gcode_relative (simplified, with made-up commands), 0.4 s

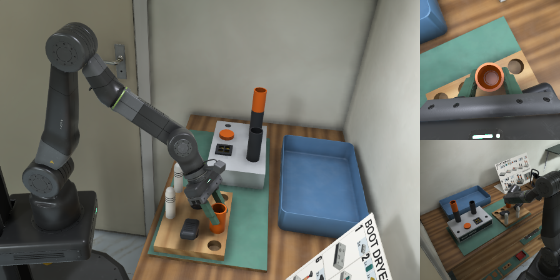R 555 -228 887, 44 -31 -84, -57 -82 0, 43. Base. Camera 394 -1035 1673, 13 82 -55, 99 -12 5

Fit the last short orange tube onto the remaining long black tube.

G91 G1 X1.7 Y1.6 Z53.1 A0.0 B0.0 C0.0 S34.8
